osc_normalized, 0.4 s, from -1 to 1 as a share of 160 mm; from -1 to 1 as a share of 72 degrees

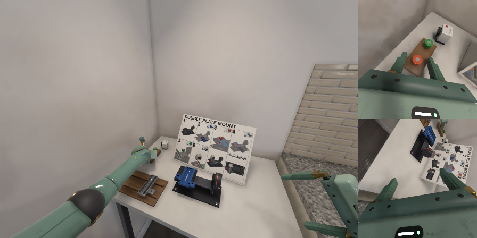R 471 -230 228, 42 61 -67, 53 43 73, 110. L 759 372 46, 77 22 -59, 28 -96 0, 54. Base. Head 15 23. Camera 151 23 573, 89 23 -39, 25 -97 0

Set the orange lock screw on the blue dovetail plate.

[0.000, 0.000, 0.000, 0.000, 0.000, 0.000, -1.00, -0.001, -0.001, -0.006, 0.001, 0.000, 0.004, 0.87, 0.000, 0.000, 0.000, 0.000, 0.000]
